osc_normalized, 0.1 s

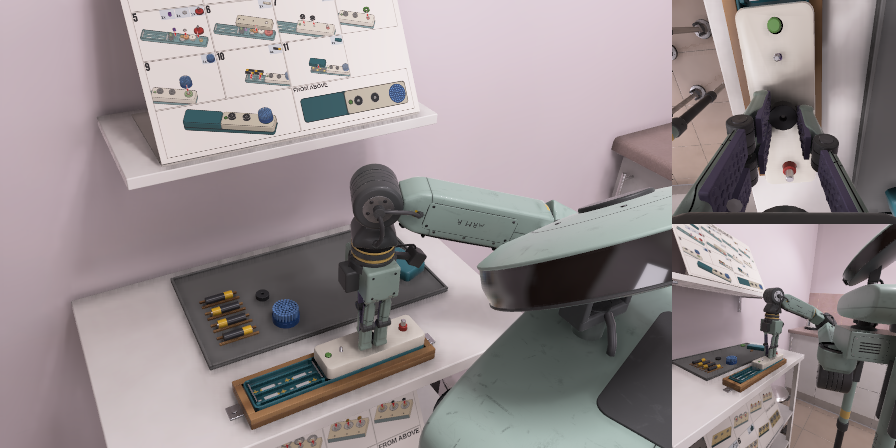R 489 -97 931, 0 0 -100, 90 -43 0, 22. Base. Camera 38 475 1611, 56 -62 -55, -73 -68 1

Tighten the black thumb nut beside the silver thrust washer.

[0.000, 0.000, 0.000, 0.000, 0.000, 0.000, 0.79, 0.000, 0.000, 0.000]
